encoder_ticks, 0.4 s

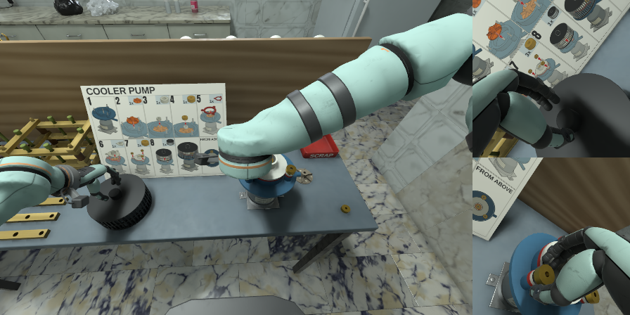R joints 119 40 -101 123 -140 101 -80, 431 -48 180, 1 -1 -100, 93 -36 1, 31, tips 12 17 104, 20 61 106, 5 61 106. L joints 12 69 -6 127 75 -81 56, 437 327 99, 0 -1 -100, -99 16 0, 36, tips 13 -15 105, 20 -63 106, 5 -63 105. Torso joints 231. Base. Head -2 41. Camera 149 -1 552, 65 -3 -76, -4 -100 1
3406,2504,896,3445,455,3192,1137,31,12,17,104,20,61,106,5,61,106,2184,2831,1976,3489,2906,1123,2685,36,13,-15,105,20,-63,106,5,-63,105,231,0,0,2048,2021,2515

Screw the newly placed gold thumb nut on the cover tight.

3347,2684,894,3524,444,2786,793,19,12,23,104,20,54,106,5,55,106,2182,2832,1978,3489,2907,1124,2683,36,13,-15,105,20,-63,106,5,-64,105,231,0,0,2048,2022,2515
